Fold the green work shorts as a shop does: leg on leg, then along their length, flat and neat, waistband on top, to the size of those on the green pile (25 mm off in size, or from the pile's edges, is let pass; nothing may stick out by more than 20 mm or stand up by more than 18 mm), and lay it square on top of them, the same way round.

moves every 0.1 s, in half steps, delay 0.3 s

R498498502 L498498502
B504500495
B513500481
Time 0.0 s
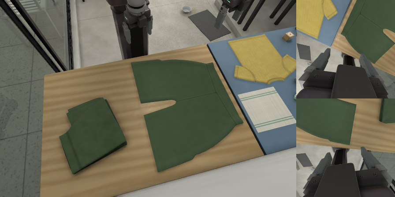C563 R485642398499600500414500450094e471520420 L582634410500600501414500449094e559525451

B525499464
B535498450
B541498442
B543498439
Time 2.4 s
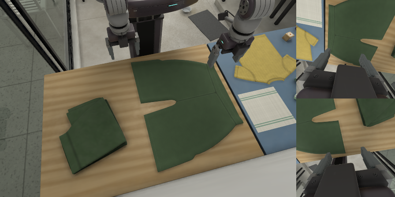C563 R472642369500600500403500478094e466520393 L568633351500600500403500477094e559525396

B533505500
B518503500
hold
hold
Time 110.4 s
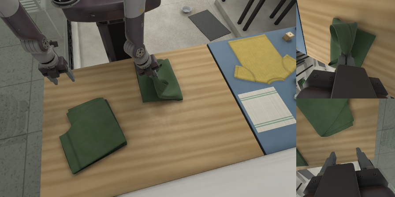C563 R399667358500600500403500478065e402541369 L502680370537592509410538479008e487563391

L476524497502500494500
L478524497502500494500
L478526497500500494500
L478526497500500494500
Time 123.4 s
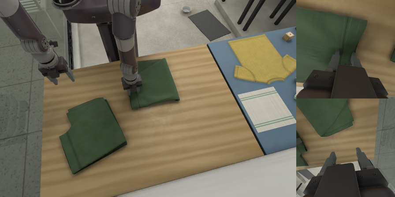C563 R399667358500600500403500478065e402541369 L475709365500600501403500477038e478582374

L502470506
L502464502498500500500
L502464496
L501466488
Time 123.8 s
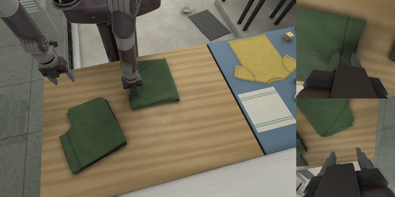C563 R399667358500600500403500478065e402541369 L475706365500600500403500477038e479578375

L503466480
L505472480
L503480482
L501488490
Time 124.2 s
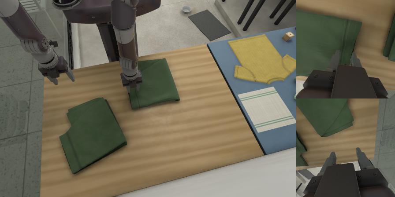C563 R399667358500600500403500478065e402541369 L476698363500600499403500477038e480571376

L502494498
hold
hold
L504500494
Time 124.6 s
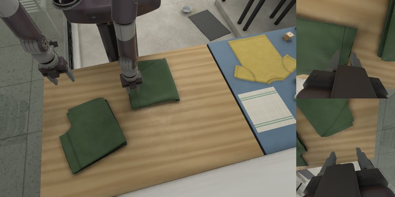C563 R399667358500600500403500478065e402541369 L476694359500600499403500477038e481568376

L507500486
L511500477
L513500471500500500503
L514502465
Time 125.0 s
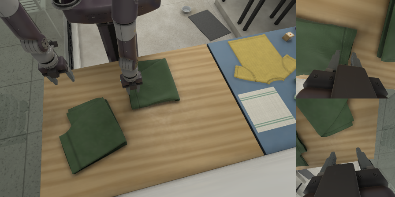C563 R399667358500600500403500478065e402541369 L477695357500600499403500477038e482569375

L516506465
L514508467
L512510469500500500500
L511512475
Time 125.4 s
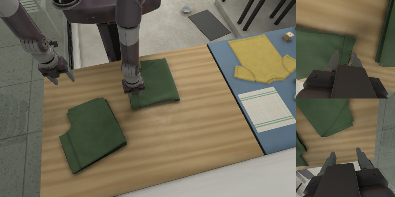C563 R399667358500600500403500478065e402541369 L480695350500600500403500477041e485572373

L509514484500500500503
L507514488
L504514492
L502520498
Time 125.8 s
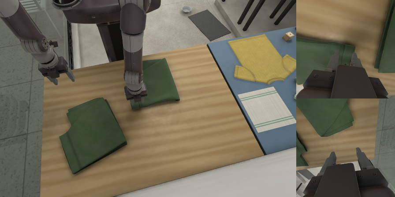C563 R399667358500600500403500478065e402541369 L482699344500600500403500477044e487577372

L502524502
L502526502
L502524502
L500518502
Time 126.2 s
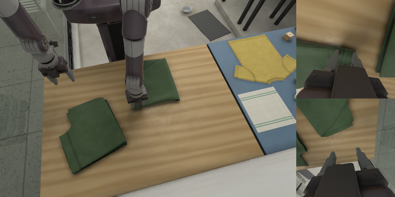C563 R399667358500600500403500478065e402541369 L482704343500600500403500477044e488582371

L500514502
hold
hold
hold
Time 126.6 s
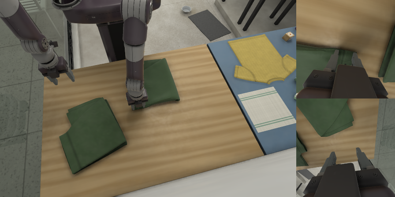C563 R399667358500600500403500478065e402541369 L482708342500600500403500477043e487586371

L502502502
L502504502
hold
hold
L502504504
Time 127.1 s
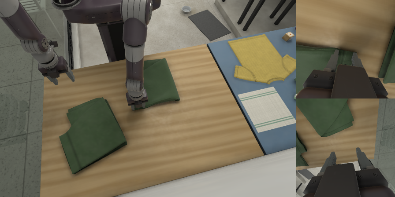C563 R399667358500600500403500478065e402541369 L482708342500600500403500477043e487587371

L502506504
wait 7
L502494504500500502503
L502490506500500502508
L504482506
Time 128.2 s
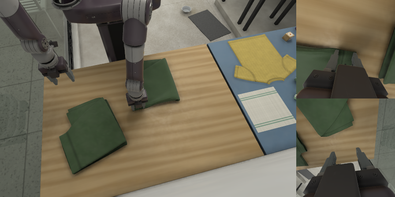C563 R399667358500600500403500478065e402541369 L482708342501600500403500477043e487587371

L504472504500500500507
L506470506
L510472507500500502500
L519478511
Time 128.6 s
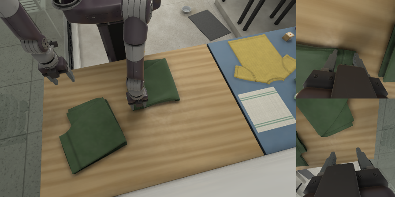C563 R399667358500600500403500478065e402541369 L483705343500600500403500477058e488583371

L529486513
L539490512
L545490514
L547494514
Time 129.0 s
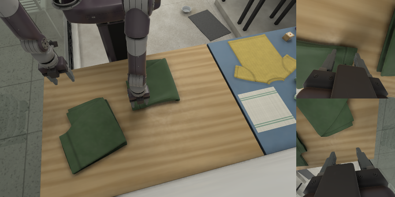C563 R399667358500600500403500478065e402541369 L486700344499600500403499477058e491577371

L547498516
L547500516
L549504516
L545508514
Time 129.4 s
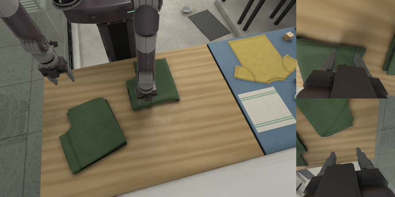C563 R399667358500600500403500478065e402541369 L496699347499600500403499477058e498575371

L539510512
L524514509
L510516505
L502520502500500498500
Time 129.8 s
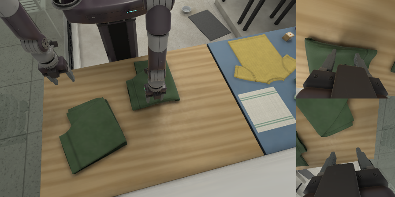C563 R400667358500600500403500478065e402541369 L505700349499600500403499477058e506576371

L500524500
L500522502
L500516502
hold
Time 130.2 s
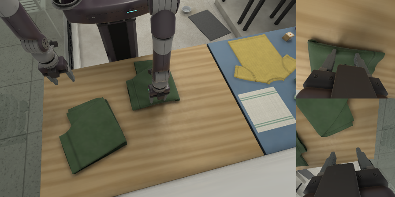C563 R399667358500600500403500478065e402541369 L507706350499600500403499477058e507581370

hold
hold
hold
L502502502
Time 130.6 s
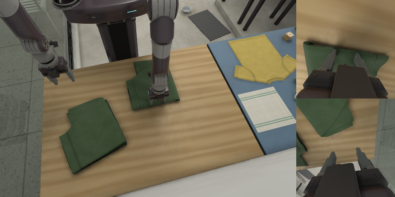C563 R400667358500600500403500478065e402541369 L507708350499600500403499477058e506583370

hold
L500502502
L500504502
hold
L500502502
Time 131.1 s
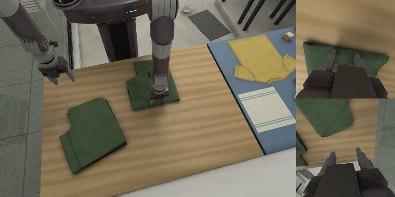C563 R400667358500600500403500478065e402541369 L507708350499600500403500477058e507583370

L500504502
hold
hold
L500504502
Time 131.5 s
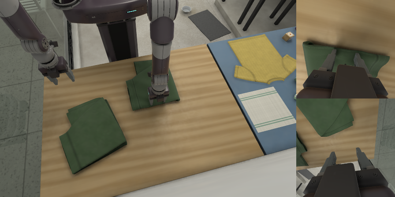C563 R399667358500600500403500478065e402541369 L507709350500600500403500477058e506584370

hold
hold
L500494502
L502486502500500502497
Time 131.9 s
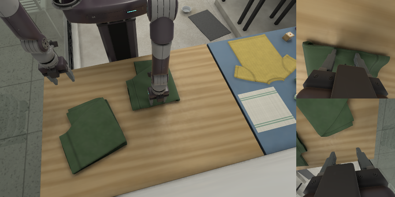C563 R399667358500600500403500478065e402541369 L507709350500600500403500477058e506584370

L502476502500502500496
L502466502
L502462500
L504464500
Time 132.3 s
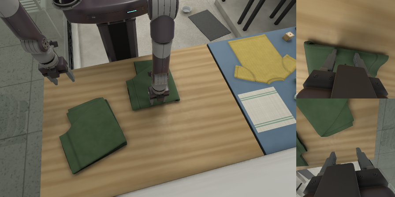C563 R400667358500600500403500478065e402541369 L507705350500600500402500478054e507581370

L512468503
L520472507
L529474511500500500503
L537476512
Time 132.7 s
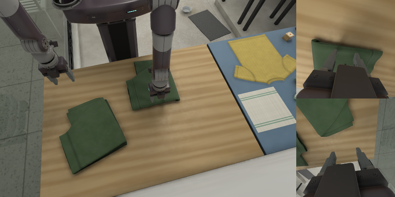C563 R399667358500600500403500478065e402541369 L509698350500600500402500478054e507574372

L541482516
L541486516
L535490514
L524492509
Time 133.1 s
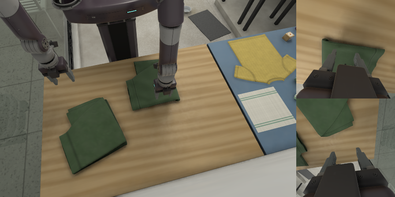C563 R400667358500600500403500478065e402541369 L516693352500600500402500478057e513569373

L512496505
hold
hold
hold
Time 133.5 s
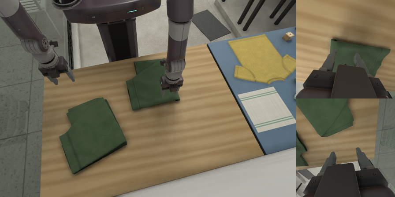C563 R400667358500600500403500478065e402541369 L522692354500600500402500478057e518567375

hold
B499503497
B495511488
B491523475
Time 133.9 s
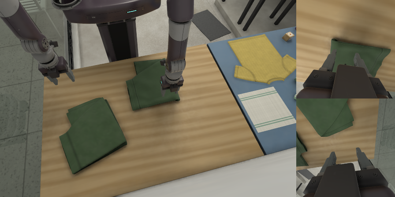C563 R400667358500600500403500478065e402541369 L521692354500600500402500478057e518567375

B487535462
B483545452
B481552445
B480556440
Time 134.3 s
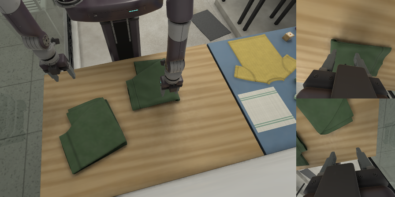C563 R400668367500600500401500485065e405540379 L522692355500600500401500485057e520567376

B480558437
B480556439
B482551444
B484545451
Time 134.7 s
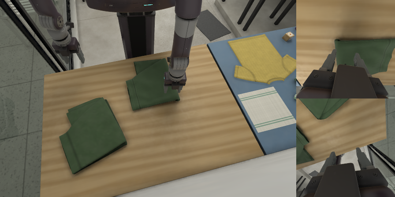C563 R409667392500600500400500503065e414541402 L526692357500600500400500503057e528567378

B486537461
B490526472
B495513485
hold
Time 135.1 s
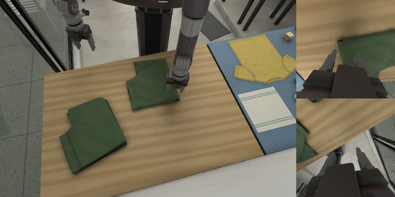C563 R420667411499600500402499519065e425541419 L530692358500600500402500519057e534567379

hold
hold
hold
hold
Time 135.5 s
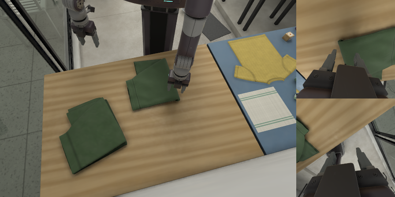C563 R420668413500600500402500521065e427541422 L529692358500600500402500521057e535567379

hold
hold
hold
R510500498500498500500 L500500502500498500500
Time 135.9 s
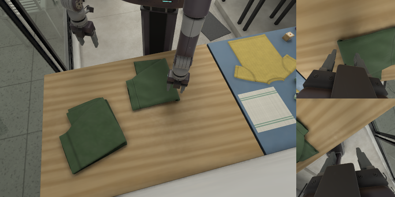C563 R421667413500600500402500521065e427541422 L530692359500600500402500521057e535567379

R526502495500496500500
R540504490500494502500 L502502502500496502500
R551506485498492502496 L504502502500494504500
R565510485498490502500 L504504502498492504500
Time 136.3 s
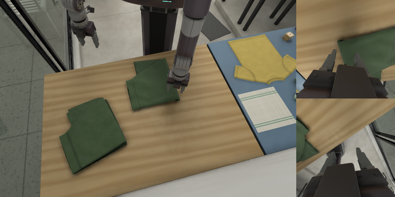C563 R424668412500600500402500519065e430541421 L530692359500600500402500520057e535567379

R573512484500490502495 L502504502498492504497
R585516484500488502500 L502506502500490504500
R593518483498486502497 L502506502500490504500
R595518485498484500500 L502506502500490506500
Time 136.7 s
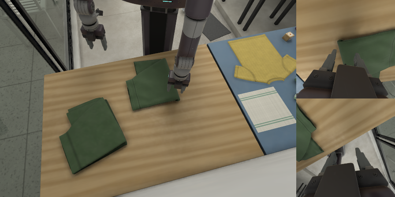C563 R438670407498600500401498511059e442544422 L530693359497600500401497514054e536568378

R598520489500484500500 L502506502500488506500
R596522493500484500500 L502506504500488504500
R594522497498484500496 L502506502498490504500
R592522503498486500500 L502506502498490506500
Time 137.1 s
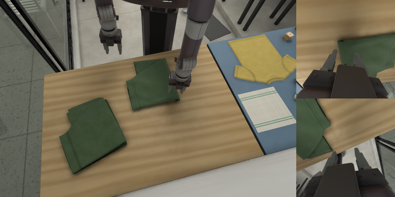C563 R456674404495600500400495501056e460549422 L530695359493600500400493506054e538570378

R592522505500488502500 L502506504500490506500
R594522507500490504500 L502504502500490506500
R597524511500490504500 L502506502500488504500
R599524515500490504500 L502506502500488504500
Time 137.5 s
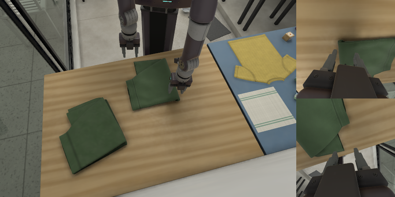C563 R477679403493600499401493490052e475555424 L531697359490599499401490498054e540572379

R597526517498490504500 L500506502498490504500
R591528519498490504500 L500506502498490506500
R585530520500492504500 L500506504500490506497
R573536518500494504500 L500504502500490504500
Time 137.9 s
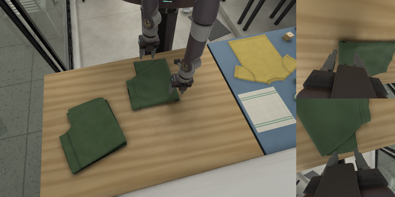C563 R500686406487599497403487482052e491562428 L531699359486599497402486488054e542574380

R559538515500494502500 L500504502500490504500
R545540512500496502500 L500504502500492504500
R533540510500500502500 L500502502500494502500
R522534509 L500502502
